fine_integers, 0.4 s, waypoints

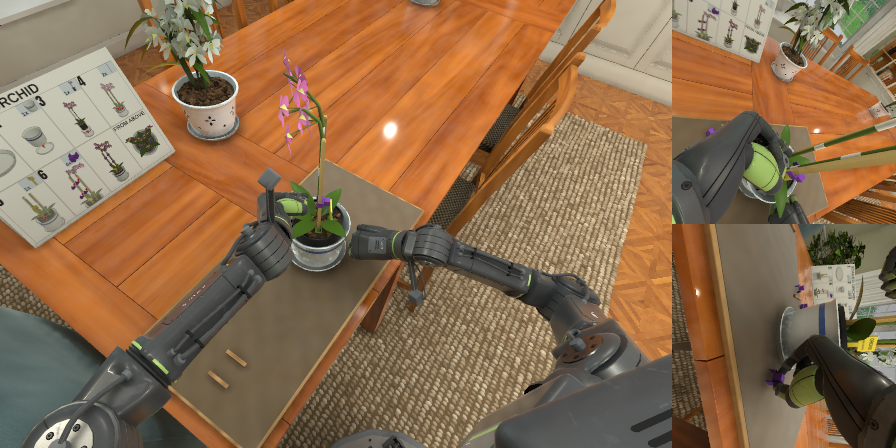R 495 -267 807, 46 -35 -82, 63 78 3, 2, tips 15 34 124, 16 57 124, 6 44 69, -10 41 61, -21 40 55. L 570 -148 1004, 10 -91 -40, -91 -24 33, 0, tips 21 -45 80, 17 -48 125, 6 -44 74, -10 -40 66, -22 -38 60. Base. Camera 175 144 1573, 43 -42 -80, -63 -77 7
49506,-26738,80717,8559,23933,-2382,164,1475,3357,12352,1633,5662,12413,593,4379,6938,-966,4103,6148,-2140,4034,5540,57003,-14840,100378,17779,-10916,8304,0,2066,-4457,8046,1710,-4830,12466,598,-4392,7433,-983,-3986,6593,-2247,-3849,6004,0,0,0

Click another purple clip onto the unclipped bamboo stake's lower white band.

49502,-26786,81797,8584,23936,-2591,0,1667,4636,11957,1822,4487,12047,592,4377,6801,-970,4131,6069,-2101,4040,5486,58369,-14698,101107,17318,-11125,7826,0,2061,-4460,8044,1669,-4825,12498,599,-4393,7425,-970,-4036,6682,-2225,-3802,6067,3,-19,1
